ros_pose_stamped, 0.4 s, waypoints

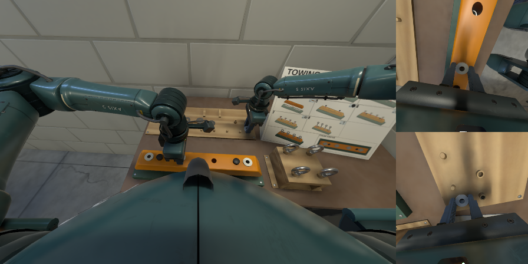R 493 -227 872, 0 0 -100, 100 -6 0, 29. L 308 57 948, 0 0 -100, -100 6 0, 29. Base. Head 0 52. Camera 104 0 1336, 62 0 -79, 0 -100 0
right_pose: {position: {x: 0.4934, y: -0.2275, z: 0.8719}, orientation: {x: -0.729, y: -0.685, z: 0.000, w: 0.001}}
right_gripper: {position: 0.0285}
left_pose: {position: {x: 0.3078, y: 0.0568, z: 0.9479}, orientation: {x: 0.686, y: -0.727, z: 0.000, w: 0.001}}
left_gripper: {position: 0.0289}
base: {forward: 0.0000, left: 0.0000, turn_left: 0.000}
head: {pan: 0.001, tilt: 0.907}

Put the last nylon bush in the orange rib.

right_pose: {position: {x: 0.4935, y: -0.2275, z: 0.8789}, orientation: {x: -0.727, y: -0.686, z: 0.001, w: 0.001}}
right_gripper: {position: 0.0199}
left_pose: {position: {x: 0.3077, y: 0.0569, z: 0.9413}, orientation: {x: 0.684, y: -0.729, z: -0.001, w: 0.001}}
left_gripper: {position: 0.0439}
base: {forward: 0.0002, left: 0.0000, turn_left: 0.000}
head: {pan: 0.003, tilt: 0.907}
